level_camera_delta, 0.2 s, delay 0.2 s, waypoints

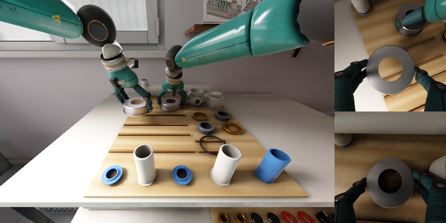R 18 233 501, -4 87 49, 100 0 9, 92, tips 0 -56 146, 12 53 147, -12 54 147. L -113 181 376, 15 93 35, 91 1 -41, 91, tips 0 56 146, 12 -53 147, -12 -53 147. Base. Head 0 30. Camera 269, 0 50 87, 100 0 0

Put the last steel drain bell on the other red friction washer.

R520440470500500499485t500524499i500481500m500480500 L499501499499500500485t500476499i500520499m500520499 B500500500 E499499
